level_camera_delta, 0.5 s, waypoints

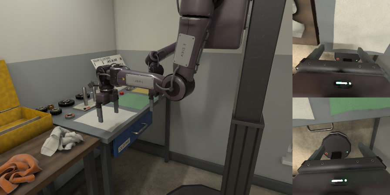R 55 400 1017, 0 100 0, 46 0 89, 110. L -186 368 819, 0 100 0, 46 0 89, 110. Base. Camera 1237, 0 32 95, 100 1 0

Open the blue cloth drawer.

R498501503500500500500 L498501503500500500500 B503499500
